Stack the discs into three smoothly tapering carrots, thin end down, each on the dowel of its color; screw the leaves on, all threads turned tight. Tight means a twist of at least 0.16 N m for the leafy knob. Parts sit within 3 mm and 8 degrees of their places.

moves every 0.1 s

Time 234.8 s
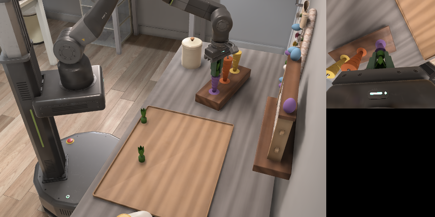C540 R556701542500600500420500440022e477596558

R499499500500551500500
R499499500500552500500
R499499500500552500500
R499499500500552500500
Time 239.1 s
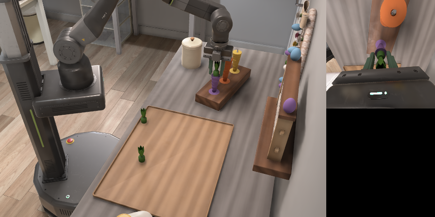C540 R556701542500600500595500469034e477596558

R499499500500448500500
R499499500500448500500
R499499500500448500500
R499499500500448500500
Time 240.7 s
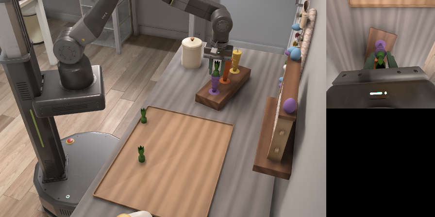C540 R556701541500600500401500516034e477596558

R499500500500448500500
R499499500500448500500
R499499500500448500500
R499499500500448500500
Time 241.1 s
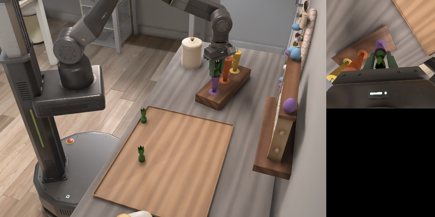C540 R555701542500600500420500440034e477596558

R499499500500454500500
R499499501500462500500
R499499501500476500500
hold
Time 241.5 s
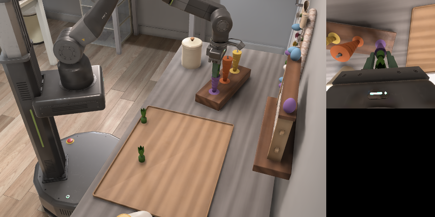C540 R555701542500600500464500407034e477596558

hold
R499499500500500500466
hold
hold
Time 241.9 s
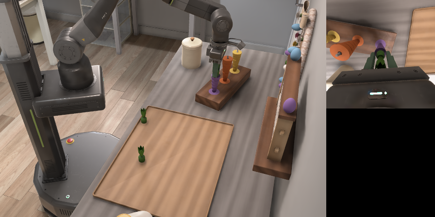C540 R556701542500600500465500406023e477596558

hold
R499499500500501500500
R499499500500512500500
R499499500500527499500
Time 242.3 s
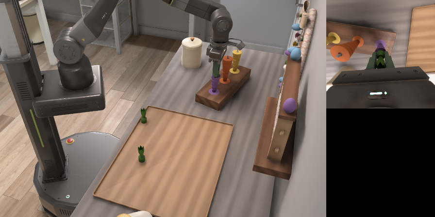C540 R556701542500600500458500409022e477596558

R499500500500539499500
R499500500500547500500
R499500500500551500500
R499500500500552499500
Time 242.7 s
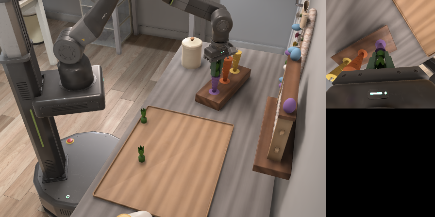C540 R556701542500600500410500456022e477596558

R499500500500552499500
R499500500500552500500
R499500500500552500500
R498500500500552500500
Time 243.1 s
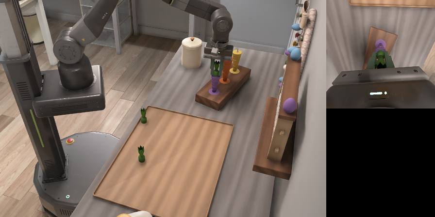C540 R556701542500600500406500534022e477596558

R498500500500552500500
R498500500500552500500
R498500500500552500500
R498500500500552500500
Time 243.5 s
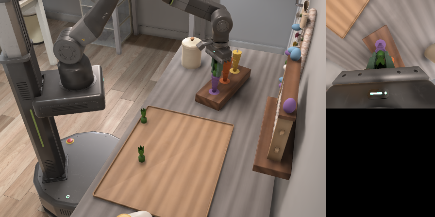C540 R556701542500600500458500591022e477596558

R498500500500552500500
R498500500500552500500
R498500500500552500500
R498500500500552500500
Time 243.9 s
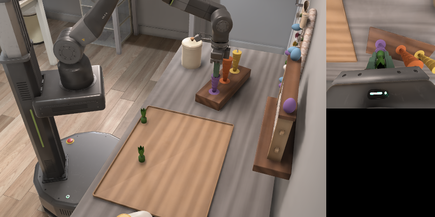C540 R556701541500600500536500593022e477596558

R498500500500552500500
R498500501500552500500
R498500501500552500500
R498500501500552500500
